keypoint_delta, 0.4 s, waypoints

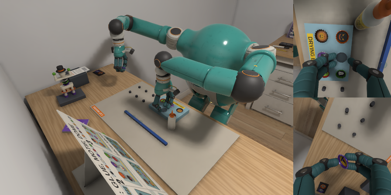R -158 439 875, 1 100 1, -29 1 -96, 12, tips 0 -16 129, 12 13 130, -12 14 130. L 52 512 620, 0 100 0, -76 0 -65, 27, tips 0 22 145, 12 -22 147, -12 -21 147. Base. Camera 557, -3 59 81, 100 5 0

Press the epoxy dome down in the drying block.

R500500500499500496501500504t500500500i500499500m500499500 L500499500495500496505500504t500503500i500497500m500497500 B500500500
